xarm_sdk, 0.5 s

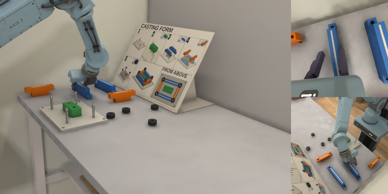R 593 272 42, 2 65 -76, 100 -3 0, 40. Camera 87 -837 390, 57 76 -31, 81 -59 4
arm.set_servo_cartesian([593.1, 271.5, 42.1, -180.0, -40.7, 88.2])
arm.set_gripper_position(472)

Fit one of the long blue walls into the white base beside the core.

arm.set_servo_cartesian([593.0, 271.8, 42.3, -180.0, -40.7, 88.3])
arm.set_gripper_position(14)
